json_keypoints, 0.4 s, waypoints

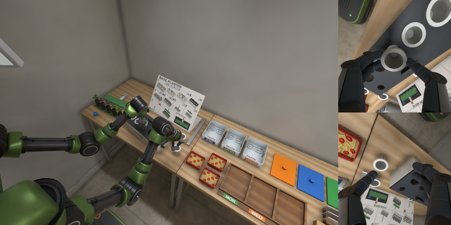R 642 -243 152, 10 17 -98, -63 77 7, 73, tips 0 -46 146, 12 45 147, -12 44 147. L 697 12 141, -2 1 -100, 86 51 -1, 47, tips 0 32 145, 12 -32 147, -12 -32 147. Base. Camera 163 -526 976, 60 38 -71, 55 -83 2
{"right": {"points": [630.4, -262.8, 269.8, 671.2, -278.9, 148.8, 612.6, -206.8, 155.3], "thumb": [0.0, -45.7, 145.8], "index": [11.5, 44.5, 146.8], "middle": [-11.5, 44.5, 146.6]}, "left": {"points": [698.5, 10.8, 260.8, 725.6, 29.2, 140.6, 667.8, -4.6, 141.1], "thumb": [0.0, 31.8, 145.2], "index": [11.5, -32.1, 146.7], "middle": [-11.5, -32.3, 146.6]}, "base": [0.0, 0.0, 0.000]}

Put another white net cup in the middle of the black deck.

{"right": {"points": [630.1, -262.6, 270.0, 671.0, -279.0, 149.0, 612.1, -206.6, 155.4], "thumb": [0.0, -46.0, 145.8], "index": [11.5, 44.9, 146.8], "middle": [-11.5, 44.8, 146.6]}, "left": {"points": [698.3, 10.6, 226.4, 718.9, 25.3, 106.2, 673.9, -1.0, 106.6], "thumb": [0.0, 22.5, 143.5], "index": [11.5, -24.3, 145.6], "middle": [-11.5, -24.6, 145.0]}, "base": [0.0, -0.1, 0.000]}
